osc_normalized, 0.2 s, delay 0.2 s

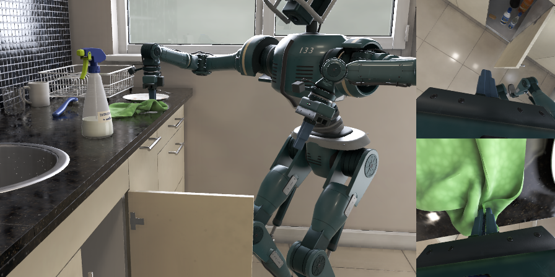R 369 -478 878, -1 0 -100, -71 -71 0, 4. L 382 269 878, 38 -18 -91, -42 -91 0, 0. Camera 1289 1034 1180, -60 -76 -24, -79 62 0

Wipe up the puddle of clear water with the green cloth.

[0.105, 0.095, -0.005, 0.000, 0.000, 0.000, 0.93, 0.000, 0.000, 0.000, 0.000, 0.000, 0.000, 1.00]
